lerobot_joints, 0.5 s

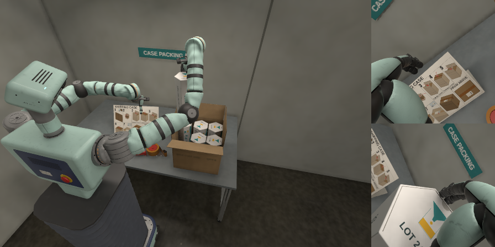R joints 78 65 -15 70 131 -134 38, 504 -374 754, 0 0 -100, 85 52 0, 81, tips 14 -18 100, 18 98 99, 4 94 103. L joints 97 13 -73 81 99 -121 143, 472 -101 526, 3 -2 -100, -96 -29 -2, 81, tips 13 32 89, 18 -110 90, 4 -111 90. Torso joints 447. Base. Camera -344 -592 1157, 74 19 -64, 25 -97 0
{"right_j1.pos": 77.9, "right_j2.pos": 64.9, "right_j3.pos": -15.0, "right_j4.pos": 69.5, "right_j5.pos": 131.4, "right_j6.pos": -134.4, "right_j7.pos": 38.4, "right_grip.pos": 100, "right_thumb_x.pos": 14.2, "right_thumb_y.pos": -17.8, "right_thumb_z.pos": 99.5, "right_index_x.pos": 17.7, "right_index_y.pos": 98.1, "right_index_z.pos": 99.2, "right_middle_x.pos": 3.7, "right_middle_y.pos": 94.1, "right_middle_z.pos": 103.1, "left_j1.pos": 96.9, "left_j2.pos": 13.1, "left_j3.pos": -72.9, "left_j4.pos": 81.4, "left_j5.pos": 99.1, "left_j6.pos": -120.9, "left_j7.pos": 143.5, "left_grip.pos": 100, "left_thumb_x.pos": 13.2, "left_thumb_y.pos": 31.6, "left_thumb_z.pos": 89.2, "left_index_x.pos": 18.0, "left_index_y.pos": -110.2, "left_index_z.pos": 89.7, "left_middle_x.pos": 3.7, "left_middle_y.pos": -110.9, "left_middle_z.pos": 90.4, "t1.pos": 447.5, "forward.pos": 0.0, "left.pos": 0.0, "turn_left.pos": 0.0}

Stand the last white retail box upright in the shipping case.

{"right_j1.pos": 79.6, "right_j2.pos": 63.1, "right_j3.pos": -15.9, "right_j4.pos": 67.6, "right_j5.pos": 130.3, "right_j6.pos": -134.4, "right_j7.pos": 37.9, "right_grip.pos": 100, "right_thumb_x.pos": 13.3, "right_thumb_y.pos": 8.2, "right_thumb_z.pos": 104.5, "right_index_x.pos": 17.1, "right_index_y.pos": 80.4, "right_index_z.pos": 104.9, "right_middle_x.pos": 3.9, "right_middle_y.pos": 79.2, "right_middle_z.pos": 105.0, "left_j1.pos": 96.8, "left_j2.pos": 13.3, "left_j3.pos": -72.8, "left_j4.pos": 81.5, "left_j5.pos": 99.0, "left_j6.pos": -120.8, "left_j7.pos": 143.4, "left_grip.pos": 100, "left_thumb_x.pos": 13.1, "left_thumb_y.pos": 31.5, "left_thumb_z.pos": 89.2, "left_index_x.pos": 17.9, "left_index_y.pos": -110.2, "left_index_z.pos": 89.7, "left_middle_x.pos": 3.2, "left_middle_y.pos": -111.5, "left_middle_z.pos": 90.3, "t1.pos": 447.5, "forward.pos": -0.1, "left.pos": -0.2, "turn_left.pos": 0.0}
